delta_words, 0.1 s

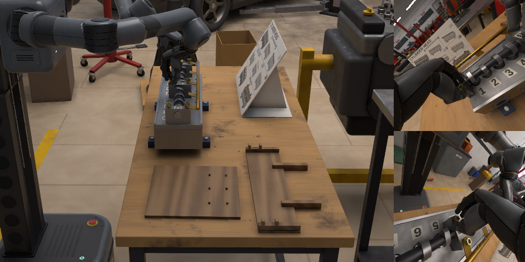R -86 677 1764, -4 100 7, -66 -8 75, 20, tips 17 29 123, 25 65 124, 6 65 124, -13 40 67. L -89 678 1972, 6 100 -1, -100 6 4, 20, tips 17 -29 124, 25 -65 124, 6 -65 124, -13 -40 67. Base. Camera 865, 0 45 89, 100 0 0

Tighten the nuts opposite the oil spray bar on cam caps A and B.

R right 1 down 1 tipnear 1 ccw 27 open 1t500500500i500501500m500500500r500500500 L right 2 down 1 near 1 ccw 25 close 1t500500500i500500501m500500501r500500500 B500500500
